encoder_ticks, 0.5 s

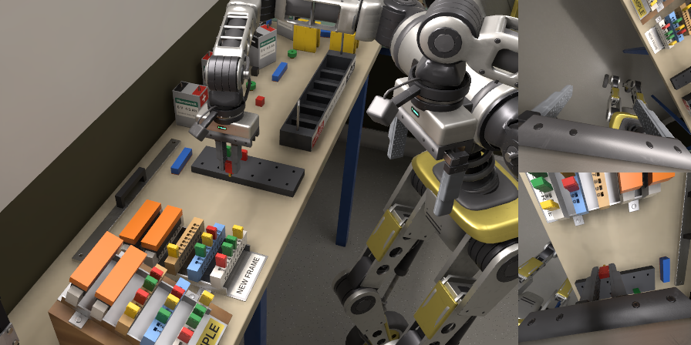R joints 96 35 -96 100 -85 87 14, 445 -127 973, -1 0 -100, 77 -64 0, 17. L joints -4 128 39 112 -42 100 -138, 298 272 1221, 0 0 -100, 0 -100 0, 110. Torso joints 418. Base. Camera 688 782 1735, -24 -73 -64, -95 32 0
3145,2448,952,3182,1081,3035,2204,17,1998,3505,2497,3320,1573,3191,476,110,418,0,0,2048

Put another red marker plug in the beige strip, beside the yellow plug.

3113,2133,967,2703,1086,3049,2043,0,1998,3505,2497,3320,1573,3191,476,110,418,0,0,2048
